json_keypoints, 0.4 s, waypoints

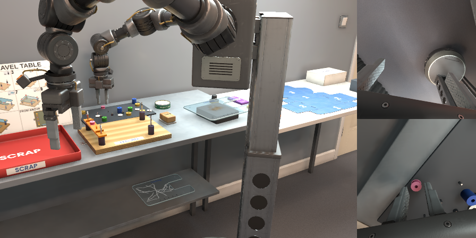R 632 -349 894, 0 0 -100, -100 -4 0, 29. L 396 494 1102, 0 0 -100, 0 -100 0, 110. Base. Camera 7 1233 1453, 14 -92 -36, -99 -16 2
{"right": {"points": [632.1, -349.3, 1013.8, 656.2, -348.1, 893.8, 607.7, -350.2, 893.8]}, "left": {"points": [396.0, 493.9, 1222.3, 395.9, 428.9, 1102.3, 395.8, 558.9, 1102.3]}, "base": [0.0, 0.0, 0.000]}

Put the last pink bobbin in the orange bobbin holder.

{"right": {"points": [633.2, -348.2, 991.2, 657.4, -347.0, 871.2, 608.9, -349.1, 871.2]}, "left": {"points": [396.1, 493.9, 1222.3, 396.0, 428.9, 1102.3, 395.9, 558.9, 1102.3]}, "base": [0.2, 0.0, 0.000]}
